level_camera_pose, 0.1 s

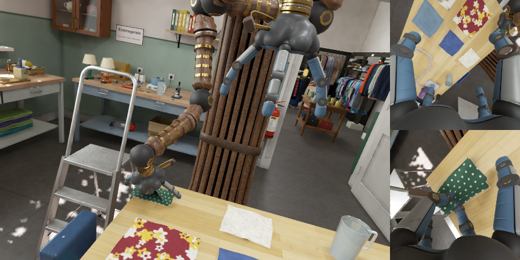R -84 626 899, 11 83 55, -15 56 -81, 0, tips 0 -13 180, 122 0 175, 0 4 181, -116 0 177. L 195 96 557, 0 100 0, -95 0 32, 195, tips 0 110 179, 110 0 179, 0 -110 179, -110 0 179. Camera 1524, 6 34 94, 99 -17 0
R479656475511583555485556419000t500500500i500500500m500500500r500500500 L549524389500600500405500532195t500500500i500500500m500500500r500500500

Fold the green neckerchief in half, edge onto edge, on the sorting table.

R478659473511578562486563423000t500525484i497500501m500462473
